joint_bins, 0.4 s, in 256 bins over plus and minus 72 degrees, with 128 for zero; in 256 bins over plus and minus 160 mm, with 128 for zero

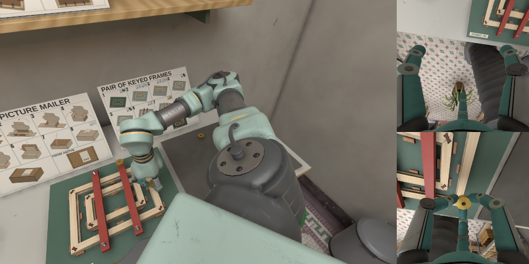R joints 59 68 -78 131 -142 102 -4, 338 -313 115, 0 0 -100, -82 -57 0, 22, tips 0 -18 146, 18 10 146, -16 10 146. L joints 108 27 -94 107 -108 109 -45, 444 85 345, 0 0 -100, 0 -100 0, 142, tips 0 82 147, 71 -41 147, -71 -41 147. Torso joints 506. Base. Head -65 44. Camera 60 -77 684, 30 -65 -70, -91 -42 0

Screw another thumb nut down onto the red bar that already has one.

136 104 114 136 118 138 106 14 128 128 128 128 128 128 128 128 128 128 128 128 128 128 128 128 255 128 128 128 128 128 128 128 128 128 128 128 128 128 128 128
